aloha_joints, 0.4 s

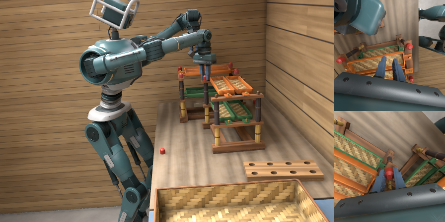R joints 103 -4 -91 62 -78 95 -7, 490 75 1074, 0 -1 -100, -95 30 0, 22. L joints 126 42 -100 105 119 -98 -28, 401 170 1166, 0 0 -100, -100 0 0, 18. Torso joints 411. Base. Camera 1066 -1546 1478, -42 85 -31, 90 42 -8
[2.194, 0.742, -1.738, 1.835, 2.078, -1.706, -0.481, 0.16, 1.800, -0.066, -1.594, 1.079, -1.356, 1.651, -0.118, 0.20, 0.411, 0.000, 0.000, 0.000]

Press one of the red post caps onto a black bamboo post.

[2.193, 0.742, -1.738, 1.835, 2.078, -1.705, -0.481, 0.16, 1.787, -0.064, -1.602, 1.088, -1.365, 1.637, -0.113, 0.00, 0.411, 0.000, 0.000, 0.000]
